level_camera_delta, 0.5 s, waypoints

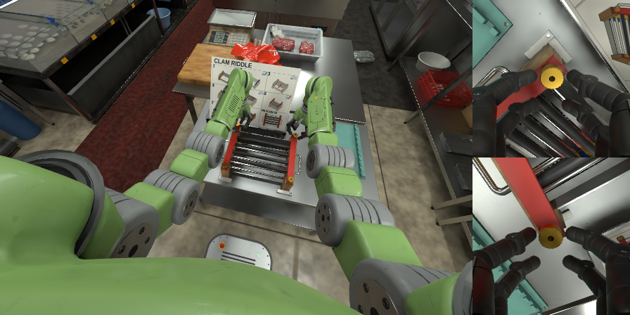R 295 667 522, 0 100 -1, -76 0 65, 31, tips 18 -23 147, 18 23 146, -18 21 146, -18 -21 146. L 14 665 562, 0 100 0, 83 0 55, 31, tips 19 24 146, 18 -23 146, -18 -21 146, -18 21 146. Base. Head 13 60. Camera 790, 0 87 50, 100 0 0

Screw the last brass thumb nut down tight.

R481499503501372501499t500501500i500500500m500501500r500498500 L508500518500371500499m500498500r500501500 B500500500 E499499
